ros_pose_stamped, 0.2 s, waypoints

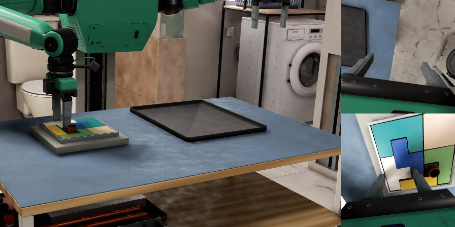R 615 -394 46, 0 1 -100, 100 1 0, 63. L 567 342 281, 0 0 -100, 0 100 0, 110. Camera 2019 -911 476, -82 50 -26, 51 86 4
right_pose: {position: {x: 0.6149, y: -0.3942, z: 0.0456}, orientation: {x: -0.703, y: -0.711, z: -0.003, w: 0.003}}
right_gripper: {position: 0.0627}
left_pose: {position: {x: 0.5667, y: 0.3423, z: 0.2814}, orientation: {x: 0.000, y: -1.000, z: 0.000, w: 0.001}}
left_gripper: {position: 0.1100}

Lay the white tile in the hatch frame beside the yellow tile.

right_pose: {position: {x: 0.6146, y: -0.3940, z: 0.0545}, orientation: {x: -0.703, y: -0.711, z: -0.004, w: 0.003}}
right_gripper: {position: 0.0727}
left_pose: {position: {x: 0.5669, y: 0.3423, z: 0.2813}, orientation: {x: 0.000, y: -1.000, z: 0.000, w: 0.001}}
